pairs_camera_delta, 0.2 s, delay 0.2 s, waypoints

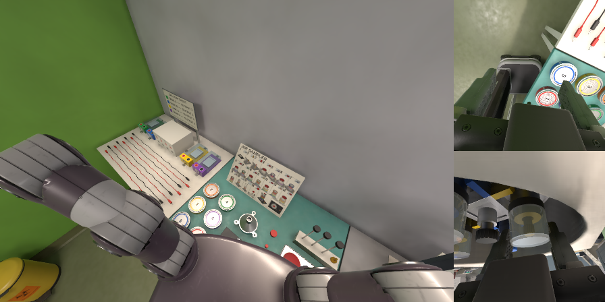R 637 612 461, 35 91 23, 82 -41 39, 54. L -425 303 621, -1 68 73, 43 -66 62, 94. Base. Camera 1728, 0 -68 -73

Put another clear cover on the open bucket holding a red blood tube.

R: position x=+0 y=+0 z=+0 rotation rx=+0.4 ry=-0.1 rz=+0.1 grip=+8 | L: position x=-1 y=+0 z=+0 | base forward=+1 left=+0 turn_left=+0.0
